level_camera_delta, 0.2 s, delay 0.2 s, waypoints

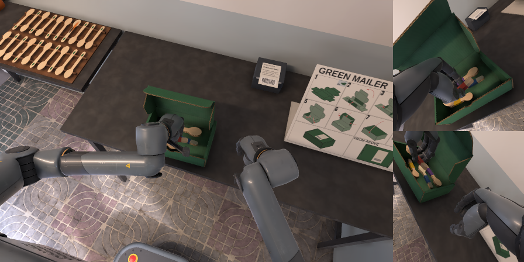R 153 743 299, 0 100 0, -17 0 98, 30, tips 16 23 124, 26 70 125, 6 70 125, -15 70 121. L -64 761 382, 0 100 1, -28 1 -96, 6, tips 17 -34 124, 24 -58 125, 6 -55 124, -13 -54 120. Base. Camera 1659, 0 88 47, 100 0 0

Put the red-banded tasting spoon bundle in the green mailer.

R499500500501500500501t501499500i500500500m500500500r500500500 L536526498496500500494t505467486i498520491m500508496r500505498 B500500500
